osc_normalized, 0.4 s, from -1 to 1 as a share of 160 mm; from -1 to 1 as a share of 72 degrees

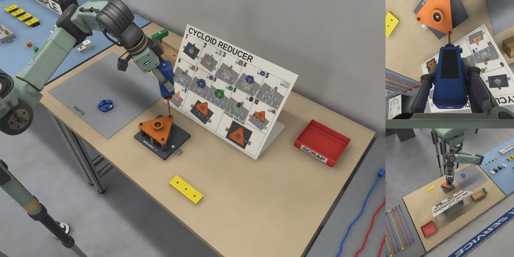R 595 -344 227, 36 -26 -90, 60 80 1, 41. Base. Camera 131 -858 831, 47 43 -77, 65 -76 -2

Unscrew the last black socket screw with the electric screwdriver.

[-0.002, -0.002, 0.003, 0.000, 0.000, 0.000, 0.47, 0.000, 0.000, 0.000]
